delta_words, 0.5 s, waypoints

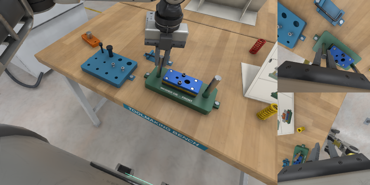R 365 189 49, 0 100 0, 8 0 -100, 27. L 74 307 347, 0 100 -1, 99 0 -13, 15. Base. Head 20 54. Camera 405, 0 81 58, 100 0 0

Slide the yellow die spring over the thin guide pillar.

R right 2 down 4 away 7 tipaway 0 L up 6 tipaway 0 open 15 B500500500
